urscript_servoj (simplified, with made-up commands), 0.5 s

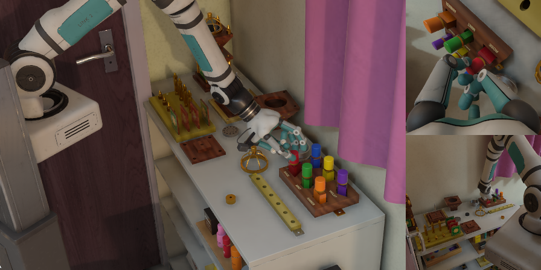R joints 31 50 108 59 -30 -134, 541 -411 89, 26 -66 -71, 81 55 -21, 20, tips 0 -19 147, -22 7 87, -9 -14 111, -7 16 147, -39 -13 146. Torso joints 766. Base. Camera -594 -1286 1115, 57 61 -55, 69 -72 -8
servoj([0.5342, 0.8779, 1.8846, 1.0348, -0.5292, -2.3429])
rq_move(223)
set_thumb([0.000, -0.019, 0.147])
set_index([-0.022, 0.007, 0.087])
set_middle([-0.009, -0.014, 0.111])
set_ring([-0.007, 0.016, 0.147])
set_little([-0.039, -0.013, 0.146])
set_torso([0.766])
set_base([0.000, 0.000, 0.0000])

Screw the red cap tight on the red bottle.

servoj([0.5332, 0.8796, 1.8840, 1.0433, -0.5311, -2.3482])
rq_move(194)
set_thumb([0.000, -0.033, 0.144])
set_index([-0.020, 0.007, 0.093])
set_middle([-0.012, -0.016, 0.105])
set_ring([-0.013, 0.026, 0.146])
